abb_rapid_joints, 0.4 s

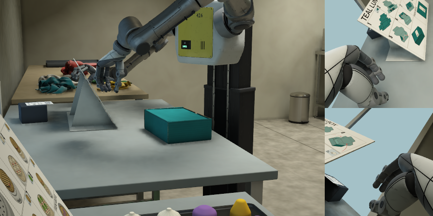R joints -49 62 6 120 65 32 -13, 396 -562 921, 85 4 -53, 53 9 85, 25, tips 15 30 134, 24 71 135, 6 72 136, -11 73 132. L joints 99 54 -120 91 -24 27 111, 631 93 974, 0 0 -100, -24 97 0, 24, tips 15 -31 134, 24 -70 135, 7 -71 135, -12 -71 131. Torso joints 728. Base. Camera 1508 1393 1182, -64 -75 -18, -76 65 0
T_ROB_R: MoveAbsJ [-49.1,62.2,6.4,120.0,64.9,31.7,-12.8], vmax, fine, tool0;
T_ROB_R: g_MoveTo 25.0;
T_ROB_R: Set_thumb [15.2,30.1,133.9];
T_ROB_R: Set_index [24.4,70.8,135.4];
T_ROB_R: Set_middle [6.3,71.8,135.6];
T_ROB_R: Set_ring [-11.1,72.6,131.7];
T_ROB_L: MoveAbsJ [98.7,54.0,-120.1,90.8,-23.6,27.3,110.9], vmax, fine, tool0;
T_ROB_L: g_MoveTo 23.7;
T_ROB_L: Set_thumb [15.2,-30.5,134.4];
T_ROB_L: Set_index [24.4,-70.4,135.3];
T_ROB_L: Set_middle [7.0,-70.5,135.3];
T_ROB_L: Set_ring [-11.7,-71.2,130.9];
Set_torso [728.5];
Set_base [0.0,0.0,0.0];

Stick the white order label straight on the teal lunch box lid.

T_ROB_R: MoveAbsJ [-45.4,65.2,2.1,117.4,62.4,33.5,-9.7], vmax, fine, tool0;
T_ROB_R: g_MoveTo 25.1;
T_ROB_R: Set_thumb [15.3,29.9,134.0];
T_ROB_R: Set_index [24.5,71.0,135.5];
T_ROB_R: Set_middle [6.3,72.3,135.3];
T_ROB_R: Set_ring [-11.2,73.4,131.8];
T_ROB_L: MoveAbsJ [98.6,53.8,-120.1,90.5,-23.5,27.4,110.8], vmax, fine, tool0;
T_ROB_L: Set_thumb [15.0,-30.2,134.6];
T_ROB_L: Set_index [24.4,-70.3,135.3];
T_ROB_L: Set_ring [-11.7,-71.8,131.0];
Set_base [-0.1,0.1,0.0];
